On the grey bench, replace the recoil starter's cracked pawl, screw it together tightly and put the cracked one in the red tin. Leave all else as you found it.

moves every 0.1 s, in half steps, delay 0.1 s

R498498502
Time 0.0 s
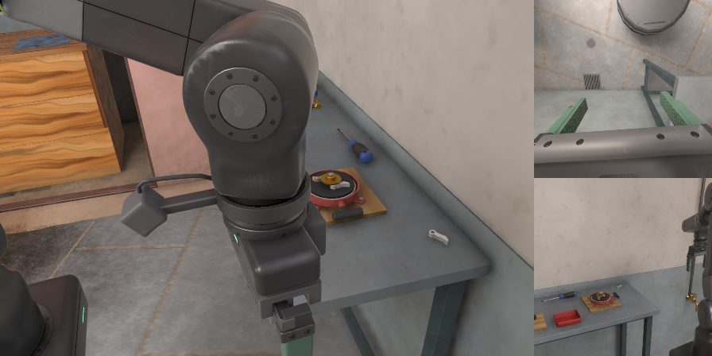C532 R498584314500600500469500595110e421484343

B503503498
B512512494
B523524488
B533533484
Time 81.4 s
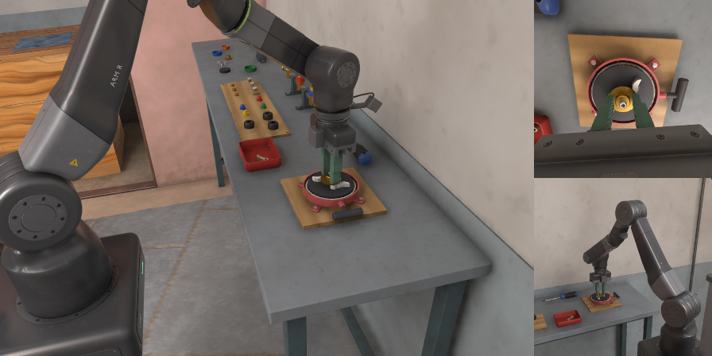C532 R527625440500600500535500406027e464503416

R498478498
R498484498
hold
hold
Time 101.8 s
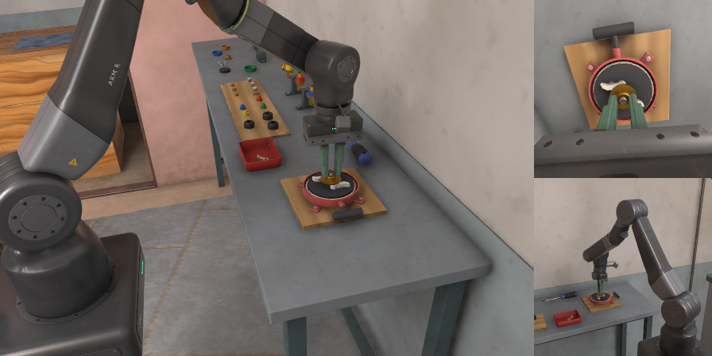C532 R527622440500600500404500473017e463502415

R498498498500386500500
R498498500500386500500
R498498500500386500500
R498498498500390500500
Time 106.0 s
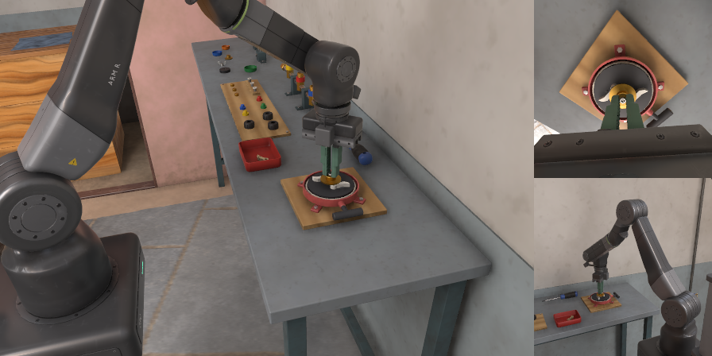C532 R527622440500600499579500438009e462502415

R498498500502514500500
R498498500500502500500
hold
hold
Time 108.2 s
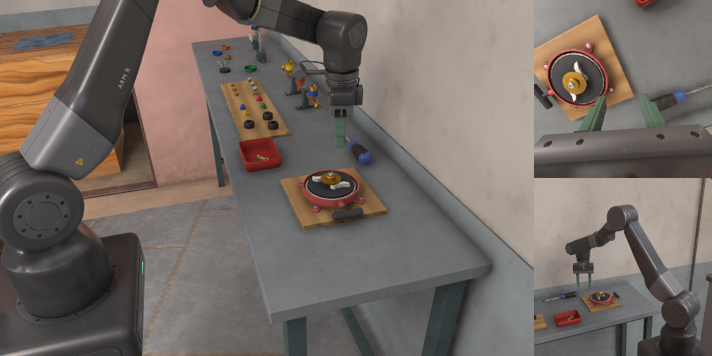C532 R535614463500600500501500600050e464508425

R512496529502404500500
R514498530500402498500
R518502531500402498500
R522506529500404500500
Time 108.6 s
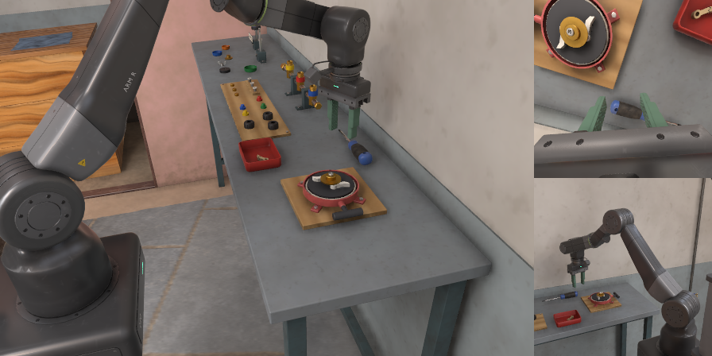C532 R538613471500600500426500567050e467514430

R531518527500404500500
R542528525500406500500
R549538519500420500500
R549542511502438500500
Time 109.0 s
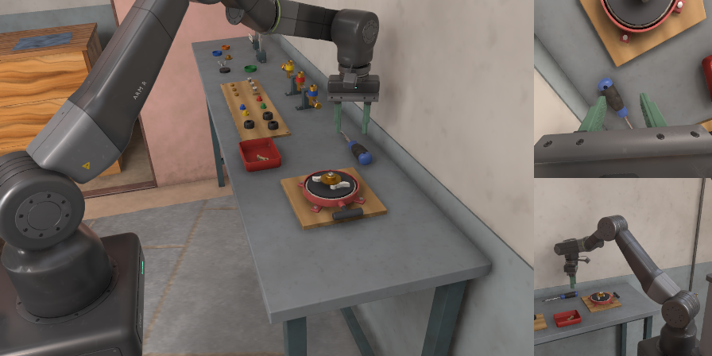C532 R546618478500600499400500502050e474525435

R530534504502464500500
R510522500500486498500
R500510498
hold
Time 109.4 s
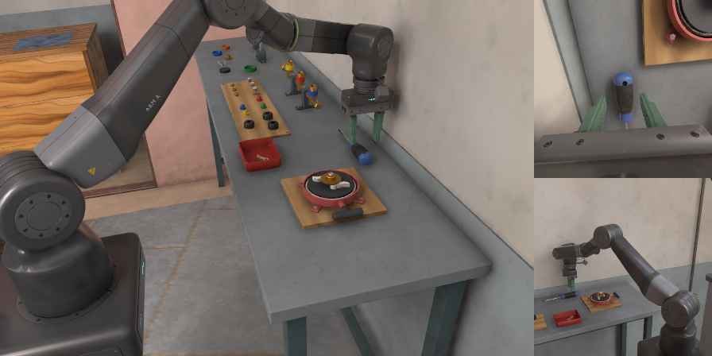C532 R552625479500600500402500478050e478530437

hold
hold
hold
R497512493500502500500
R496528489500504500500
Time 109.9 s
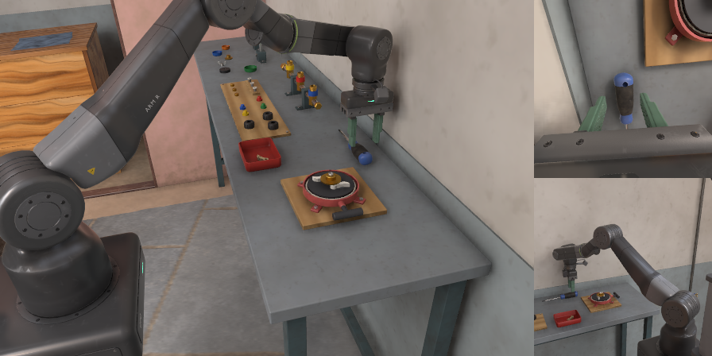C532 R552626479500600500402500479050e478530437

R498538491
R497540495
R497534497
R498522498
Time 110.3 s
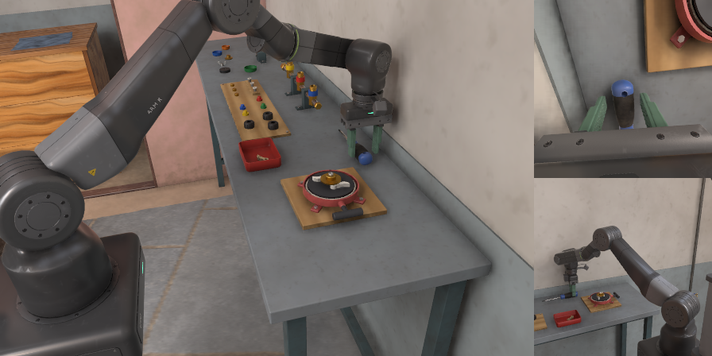C532 R552635478500600499402500480050e480534438

R498510498
hold
hold
R498498498500500500476
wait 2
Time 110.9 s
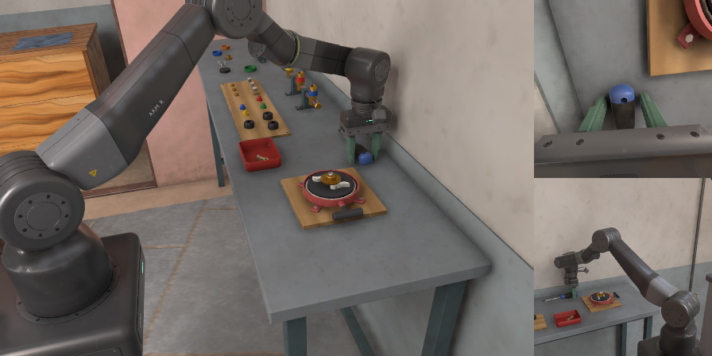C532 R552637478500600499402500480050e480535438

hold
hold
hold
hold
R498496498502500500493
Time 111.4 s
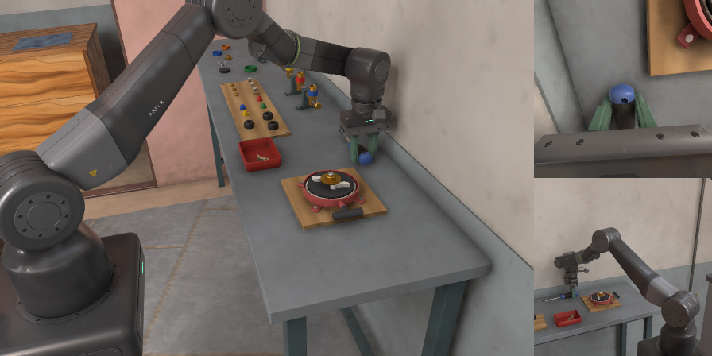C532 R552637478500600499402500480032e480535438

hold
hold
R498498500
hold
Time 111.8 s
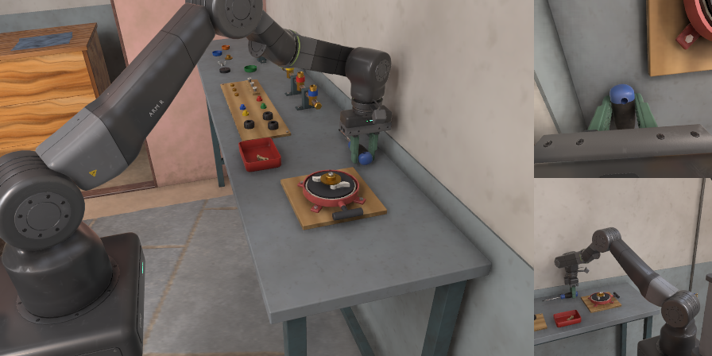C532 R552637477500600500402500480032e480534438

hold
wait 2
R499474496
R501450488498500500500
R502438455490500498500
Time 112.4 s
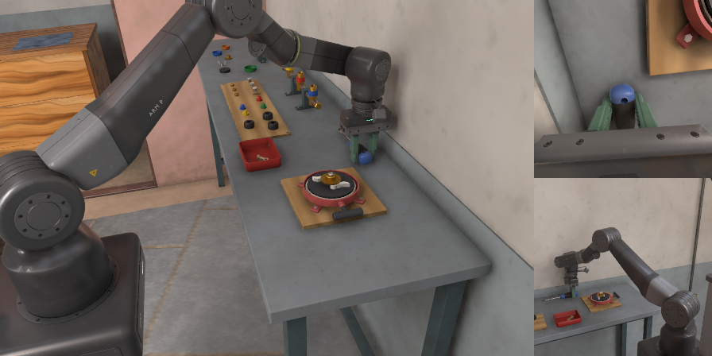C532 R552635478500600500402500480032e480533438

R501438420482500496500
R503446394479500495500
R503456382475498494500
R504460376473498494500
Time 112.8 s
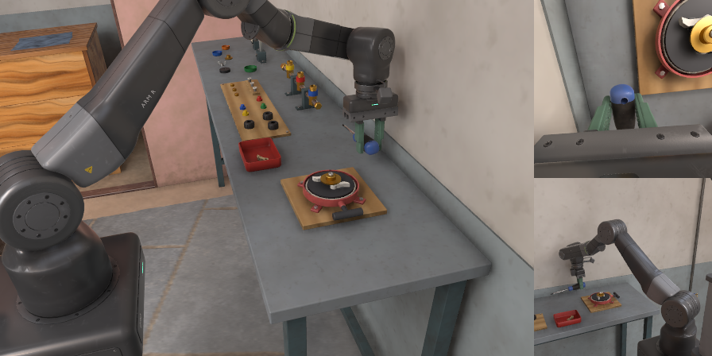C532 R552623462502599489402500480032e477524431

R504458376473500494500
R503458376471500494500
R501460373471500494500
R503460376471498494500
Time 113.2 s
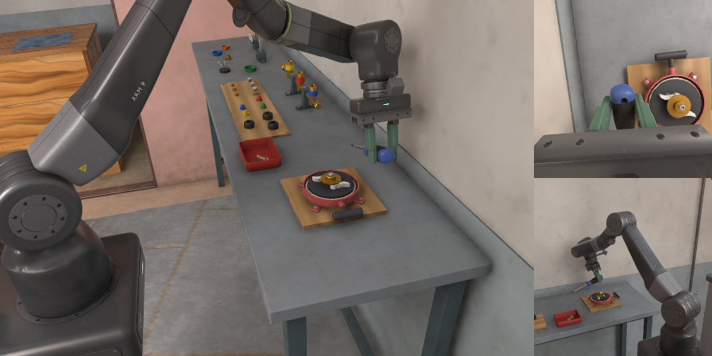C532 R554614435507595468402500479032e475515422

R503460376469498493500
R501462375469500493500
R501464375469500493500
R501472384469500493500
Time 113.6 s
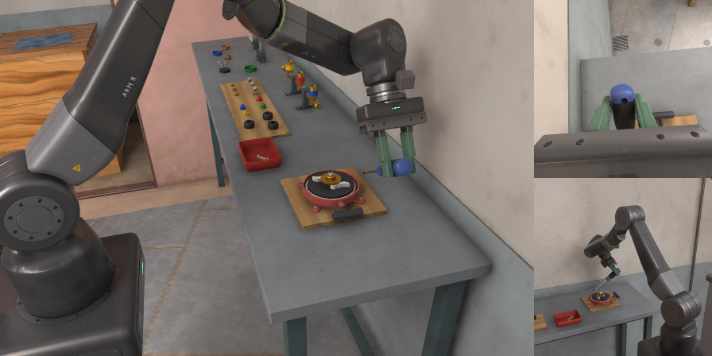C532 R554606408512585448402500478032e473509413

R499490400473500494500
R499516440482498496500
R496534481492498498500
R495526505
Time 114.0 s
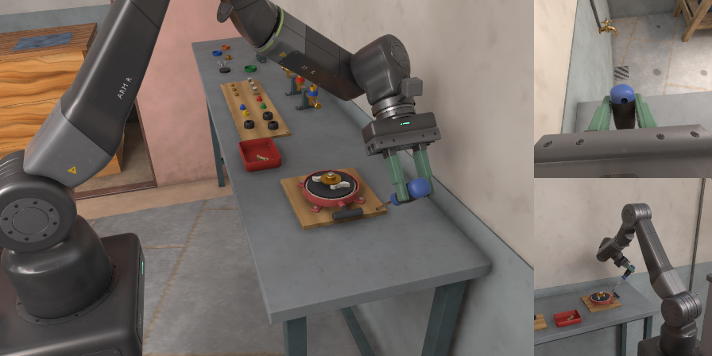C532 R555605387515572433403500478032e475509408

R495510515502500500500
R493492521510500502500
R492482527518500504500
R489472543533500507500
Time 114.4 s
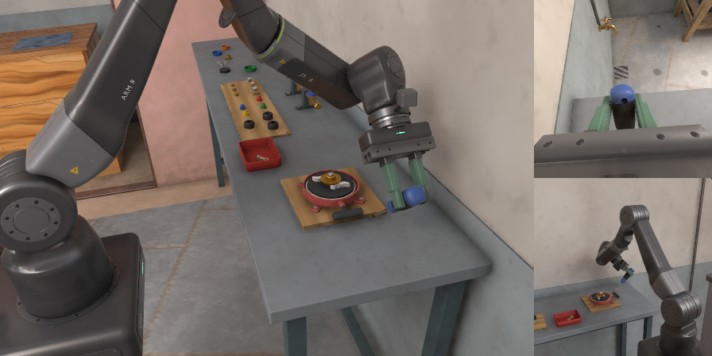C532 R554607390515574434403500478033e475509409

R485464560547500510500
R482462574555500512500
R480468584557500512504
R480476584555502512500
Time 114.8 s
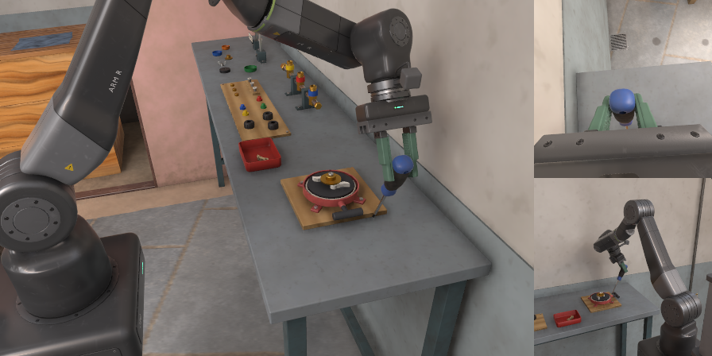C532 R550599404508593465403500478032e466501405

R481484578550500513500
R485490558541500509500
R490494537527500506500
R494494517514500503500
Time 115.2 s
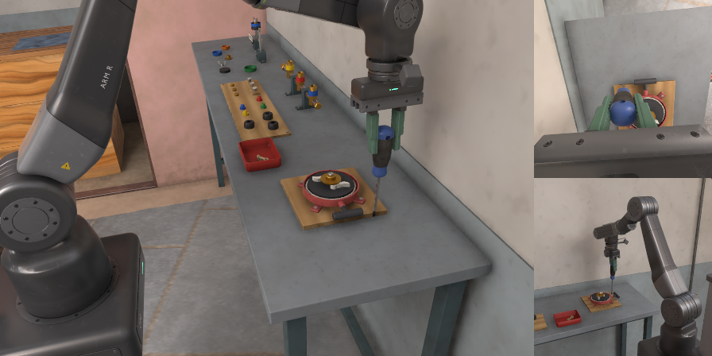C532 R547597419501600494403500478032e465499403

R497492505506500501490
R498476498504498501500
R497458495502492500500
R491438502500474500500
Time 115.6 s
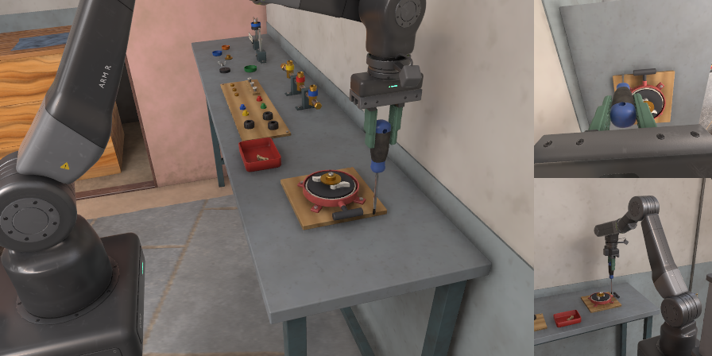C532 R547594421500600500403500477031e464498402

R482424517500456500500
R461430539500446500500
R441446555500444500500
R433460563500446500500
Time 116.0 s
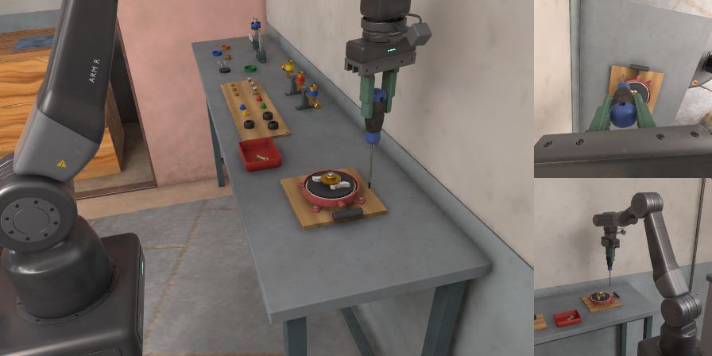C532 R541578427500600500417500445031e454493402

R436470560500450500500
R447478548500460500500
R462486535500472500500
R478496518502486500500
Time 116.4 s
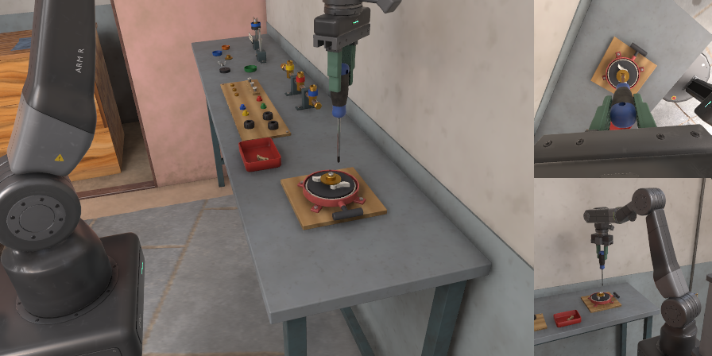C532 R529573438500600500438500421031e447490403

R491506504502494500500
hold
hold
R498498500
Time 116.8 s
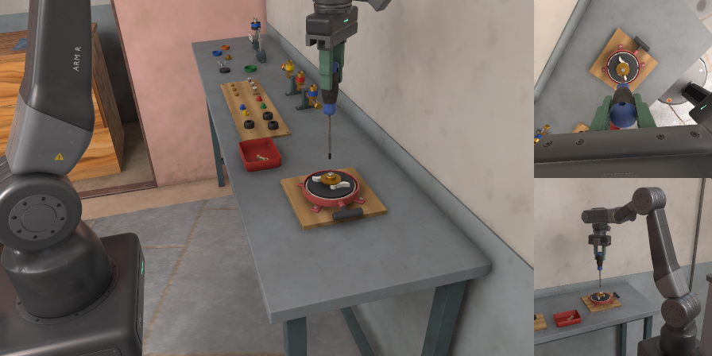C532 R527573440500600500444500417031e445489403

hold
R498502498
R501518496
R503534497
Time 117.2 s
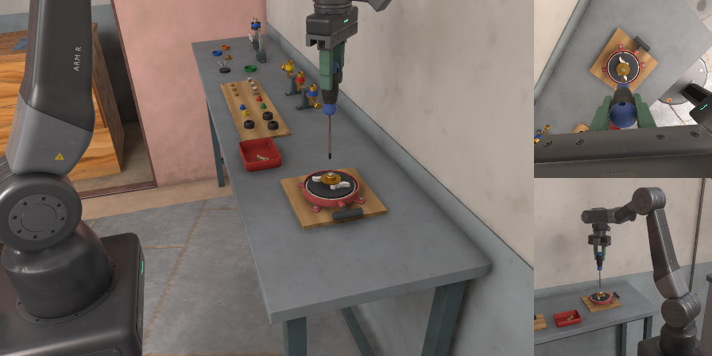C532 R527574440500600500444500417031e445489403

R501534496
R500524498
R498516498
R498512498
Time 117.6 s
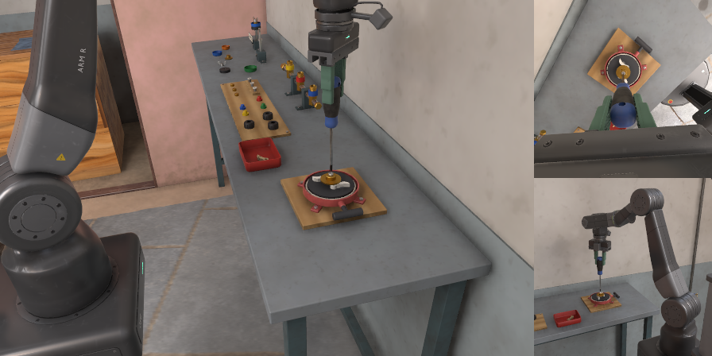C532 R527581440500600500444500417031e447491405

R498506498
R498502500500500500500
hold
hold
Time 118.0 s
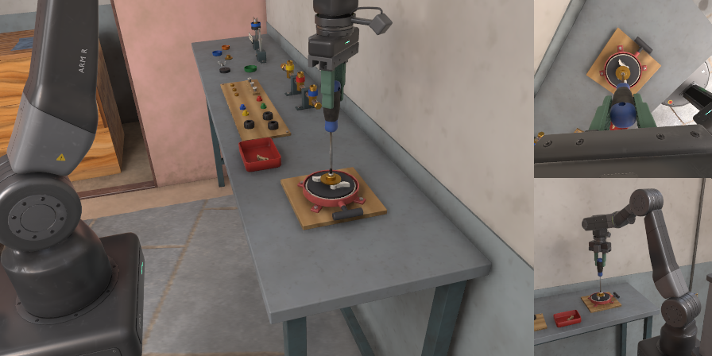C532 R527582440500600500444500417031e448491405

R498502500500516500500
R498502500500536500500
R498502500500562500500
R498502500500584500500
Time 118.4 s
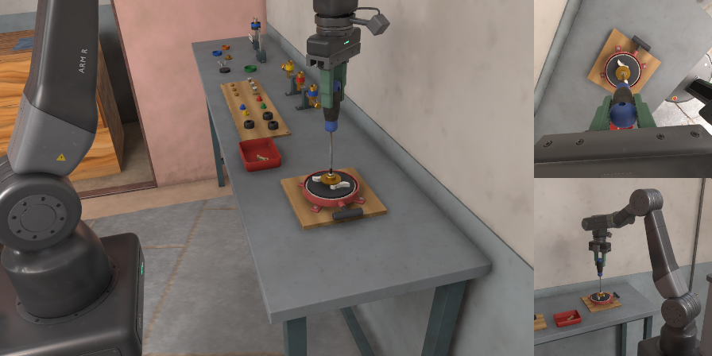C532 R527582440500600500434500425031e448491405

R498502500500594500500
R498502498500596500500
R498502498500596500500
R498502500500596500500
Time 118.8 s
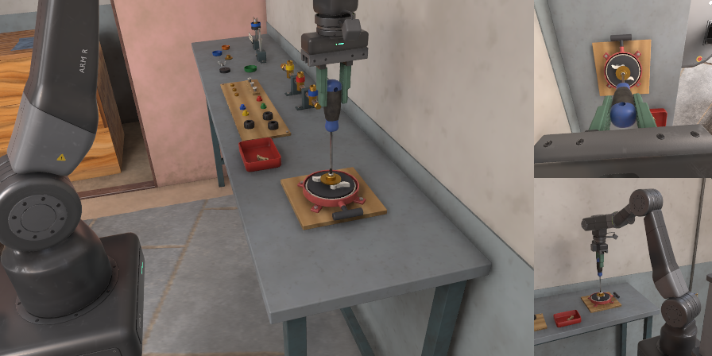C532 R527582440500600500401500483031e448491405

R498502500500596500500
R496502499500596498500
R498502500502596498500
R498502500502594500500
